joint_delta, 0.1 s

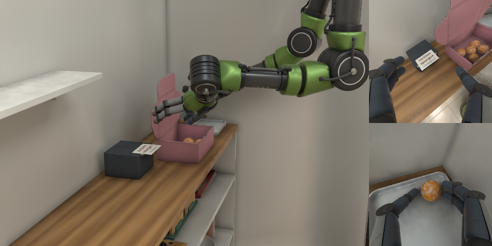R joints 11 9 57 59 -31 34, 648 -315 26, 68 -37 -63, -35 -92 16, 45, tips 0 -32 145, 12 31 147, -12 30 146. L joints 24 -8 103 51 -103 9, 502 222 180, 72 -37 -59, -61 -74 -28, 101, tips 0 59 146, 12 -58 146, -12 -58 146. Torso joints 832. Base. Camera 124 1448 534, 26 -92 -28, -96 -27 -1

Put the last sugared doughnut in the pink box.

R500501499500500501490t500502500i500498500m500499500 L500501499500500500501t500500500i500500500m500500500 B500500500
